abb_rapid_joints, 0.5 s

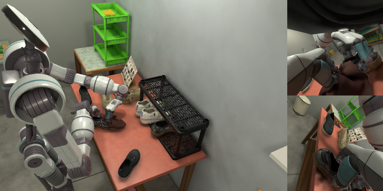R joints 22 12 -67 111 -6 -72 10, 388 198 54, 26 -17 -95, 55 83 0, 46, tips 24 25 153, 29 92 154, 5 90 155. L joints 44 35 -55 82 105 -100 -106, 465 131 84, -29 -22 -93, 74 56 -37, 0, tips 20 -40 153, 33 -61 154, 7 -60 154. Torso joints 562. Base. Camera -20 -1189 1399, 40 69 -61, 88 -46 7
T_ROB_R: MoveAbsJ [22.1,12.4,-67.3,111.1,-6.3,-71.6,9.7], vmax, fine, tool0;
T_ROB_R: g_MoveTo 45.9;
T_ROB_R: Set_thumb [24.4,24.7,153.0];
T_ROB_R: Set_index [29.4,91.5,154.4];
T_ROB_R: Set_middle [5.2,90.3,154.5];
T_ROB_L: MoveAbsJ [44.1,35.1,-55.2,82.1,104.8,-99.7,-105.9], vmax, fine, tool0;
T_ROB_L: g_MoveTo 0.2;
T_ROB_L: Set_thumb [19.6,-39.8,153.1];
T_ROB_L: Set_index [33.0,-60.6,154.4];
T_ROB_L: Set_middle [7.1,-60.1,154.1];
Set_torso [561.7];
Set_base [0.0,0.0,0.0];

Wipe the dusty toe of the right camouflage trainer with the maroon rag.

T_ROB_R: MoveAbsJ [22.2,12.4,-67.3,111.2,-6.4,-71.7,9.5], vmax, fine, tool0;
T_ROB_R: g_MoveTo 29.6;
T_ROB_R: Set_thumb [24.2,53.0,146.4];
T_ROB_R: Set_index [29.3,71.5,150.4];
T_ROB_R: Set_middle [5.9,80.0,151.6];
T_ROB_L: MoveAbsJ [45.8,31.3,-55.4,77.8,104.1,-100.4,-106.1], vmax, fine, tool0;
T_ROB_L: g_MoveTo 0.0;
T_ROB_L: Set_thumb [24.3,-68.0,143.1];
T_ROB_L: Set_index [28.0,-43.0,146.2];
T_ROB_L: Set_middle [7.1,-51.4,149.0];
Set_base [0.1,0.0,0.0];
